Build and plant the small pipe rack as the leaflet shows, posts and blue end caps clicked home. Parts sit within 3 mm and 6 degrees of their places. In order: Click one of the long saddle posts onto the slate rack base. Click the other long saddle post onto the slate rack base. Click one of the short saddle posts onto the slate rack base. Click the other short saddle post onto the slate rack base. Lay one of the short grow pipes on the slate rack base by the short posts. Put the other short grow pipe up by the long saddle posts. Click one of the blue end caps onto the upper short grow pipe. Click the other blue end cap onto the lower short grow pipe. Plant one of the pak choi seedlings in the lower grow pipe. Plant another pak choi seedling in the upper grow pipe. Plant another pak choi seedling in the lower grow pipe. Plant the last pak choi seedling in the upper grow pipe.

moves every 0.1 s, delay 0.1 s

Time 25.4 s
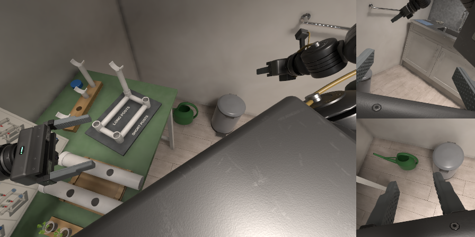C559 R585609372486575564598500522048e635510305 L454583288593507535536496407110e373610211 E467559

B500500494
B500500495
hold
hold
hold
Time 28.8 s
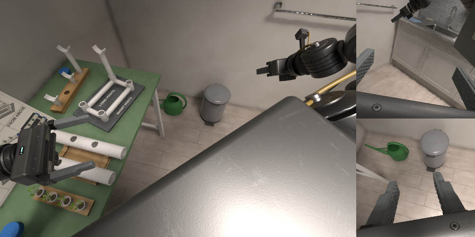C559 R585609371486575564598500522048e635510305 L454583288593507535536495407110e374610210 E467559

R504499497 B500500456
B500500447
L501500500 B500500438
R499501501 B500500431
L500500501 B500500425
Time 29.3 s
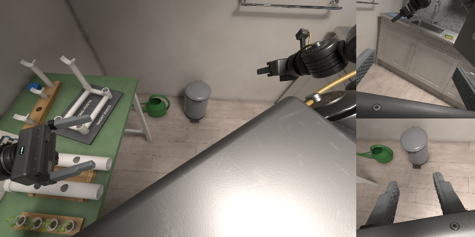C559 R586609371486575564598500522048e633510308 L454583288593507535536496407110e374610208 E467559

R501500499 B500500421
B500500417
L501500500 B500500415
B500500416
B500500417
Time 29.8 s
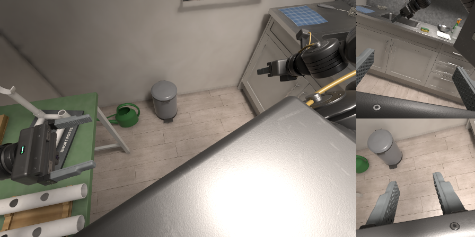C559 R586609371486575564598500522048e632510308 L454583288593507535536496407110e373610207 E467559

B500500420
B500500425
B500500429
B500500437
L499500499 B500500445
